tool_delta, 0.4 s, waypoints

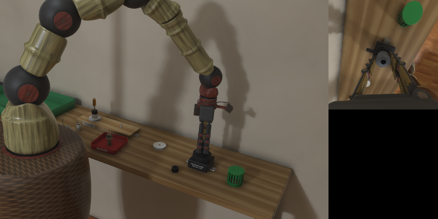R 185 698 1233, -1 100 0, -12 0 -99, 43. Camera 792, 2 41 91, 100 -5 0

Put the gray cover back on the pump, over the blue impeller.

R500501502500500600487
